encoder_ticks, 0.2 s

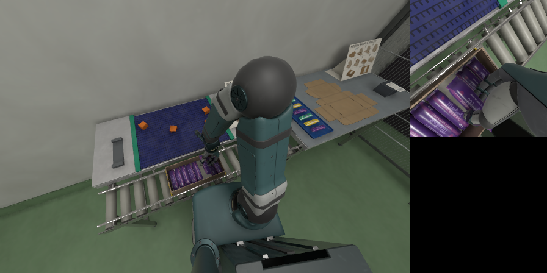R joints -20 18 143 27 90, 305 127 907, -32 52 -79, 20 -78 -60, 29, tips 15 23 124, 21 67 126, 4 67 125. Torso joints 668. Base. Head -7 56. Camera 10 164 1607, 56 -7 -83, -12 -99 0
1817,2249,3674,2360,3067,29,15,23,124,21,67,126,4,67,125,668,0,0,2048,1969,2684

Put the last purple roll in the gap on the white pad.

1818,2292,3673,2317,3063,14,16,38,120,20,56,123,4,61,123,668,0,0,2048,1969,2684
